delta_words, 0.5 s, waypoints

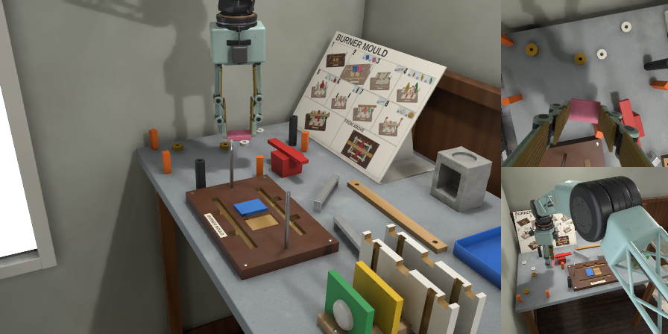R -27 460 1129, 1 100 1, 99 -1 12, 57. Base. Camera 571, 0 45 89, 100 0 0

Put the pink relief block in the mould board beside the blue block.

R right 20 up 80 near 90 tipnear 1 ccw 6 close 12 B500500500
